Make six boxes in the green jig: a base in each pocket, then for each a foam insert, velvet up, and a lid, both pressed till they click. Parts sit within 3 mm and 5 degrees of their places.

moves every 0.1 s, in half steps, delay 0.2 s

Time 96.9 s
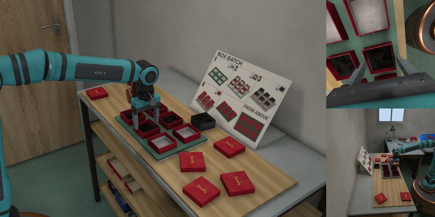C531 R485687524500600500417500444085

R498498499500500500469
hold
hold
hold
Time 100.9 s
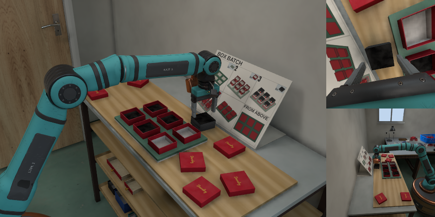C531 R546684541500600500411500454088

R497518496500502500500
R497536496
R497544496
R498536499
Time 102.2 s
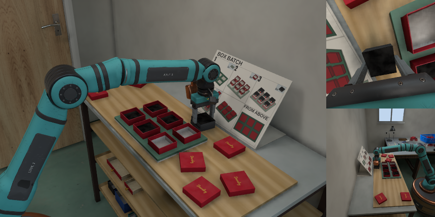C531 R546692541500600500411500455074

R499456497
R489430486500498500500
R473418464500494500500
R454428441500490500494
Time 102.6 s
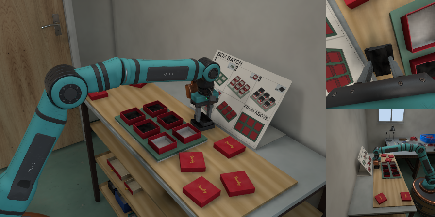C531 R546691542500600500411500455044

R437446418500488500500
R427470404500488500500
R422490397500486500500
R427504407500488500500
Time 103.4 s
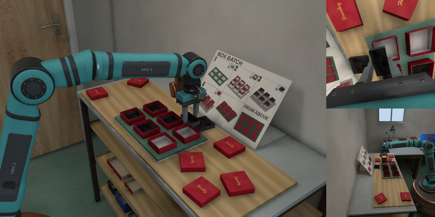C531 R529678519500600501416501445039

hold
R498502499
hold
hold
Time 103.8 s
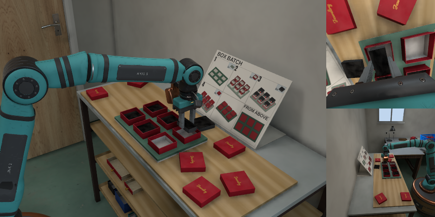C531 R526682516500600500418500443039

R498504499498502499500
R498510499
R498516499
R498518499500502500500
R498518499
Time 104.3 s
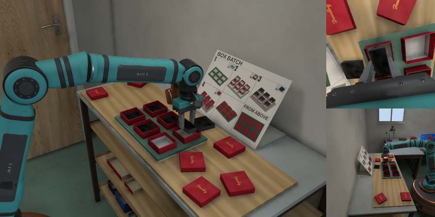C531 R526683516500600500417500444039

R498516499
hold
hold
hold
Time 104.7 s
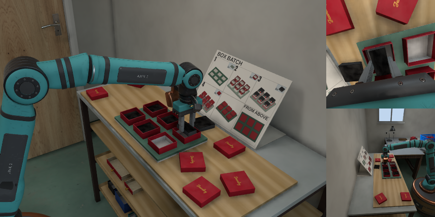C531 R526686516500600500417500445039

hold
R498498499500500500540
R498498499500500500540
R498498499500500500538
hold
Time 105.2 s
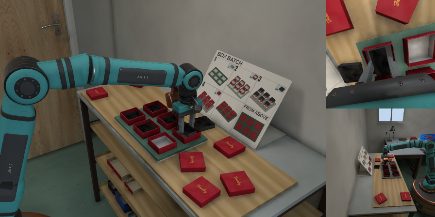C531 R526687516500600500417500445048

hold
hold
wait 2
R497498501500500500460
R497498501500500500460
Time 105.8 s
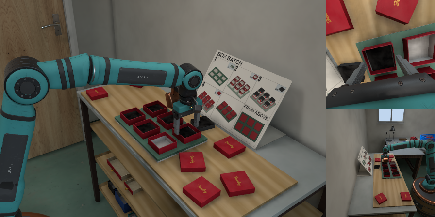C531 R526687516500600500417500445086

R498498499500500500471
hold
hold
hold
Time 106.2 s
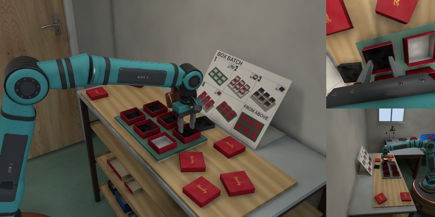C531 R526687516500600500417500445046

R498506499
R498520499
R498532499
R498536499
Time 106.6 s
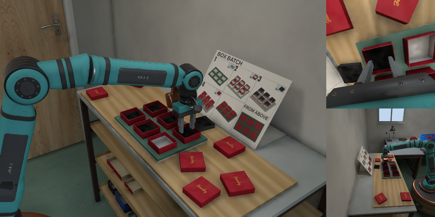C531 R526688516500600500417500445044

R498526499
R498516499
R498498499
R498472499
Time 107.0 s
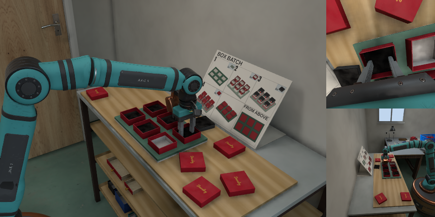C531 R526692516500600500417500445044

R498458499
R498458499
hold
hold
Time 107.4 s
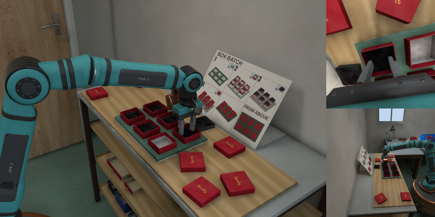C531 R526688516500600500417500445044

hold
hold
R508476513500502500540
R522458532500506500540
R546450561500508500538
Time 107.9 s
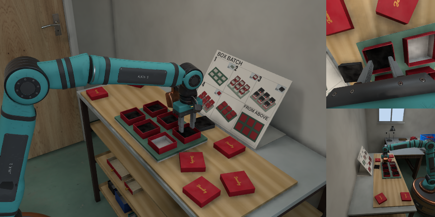C531 R526687516500600500417500445044

R563460586500512500500
R577478603500512500500
R580496607500514500500
R568512593501512498500
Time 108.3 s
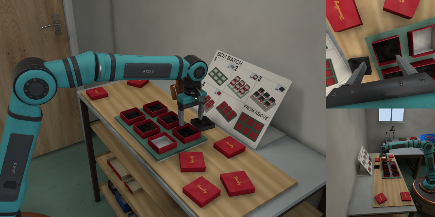C531 R532680523500600500415500448084

R552522570
R530524541501506498500
R515522519
R504514506
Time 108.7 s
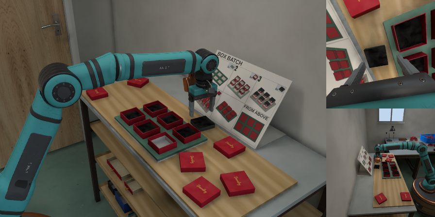C531 R544681539500600499411500454088

R500508500
hold
hold
hold
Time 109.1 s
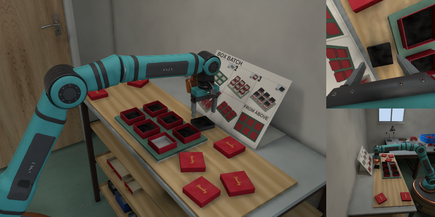C531 R546684542500600500411500455088

R498516499
R496536500502502501500
R496554500
R497556501
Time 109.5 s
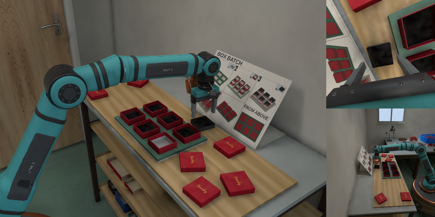C531 R546686542500600500411500455088

R498548499
R498534499
R499518497
R499506497
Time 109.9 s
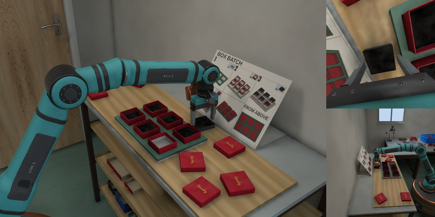C531 R546695542500600500410500456088

hold
hold
hold
R498496499500500500460
R498496499500500500460
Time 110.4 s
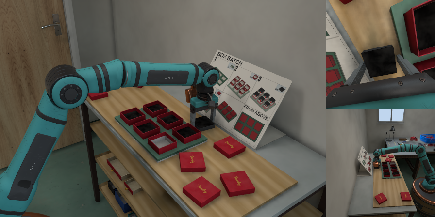C531 R546697542500600500410500456088

R498498499500500500460
R498498499500500500490
R498482499500500500490
R498454499500500500490
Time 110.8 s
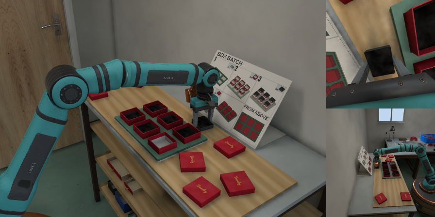C531 R546697542500600500410500456058

R495424493501500498490
R484402483501498498490
R465406463500496500490
R440426441500494500490
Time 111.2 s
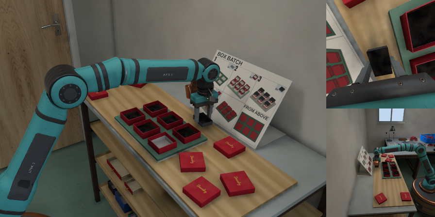C531 R545690542500600500410500456050

R420452422500492500490
R409472411500492500500
R407482406500492500500
R406490406500492500500
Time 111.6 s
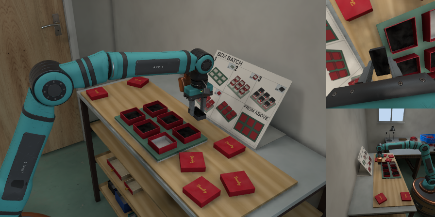C531 R536679533500600501412501453040

R406492406499492502500
R404496406499492502500
R404500407499492502500
R405506406500492500500
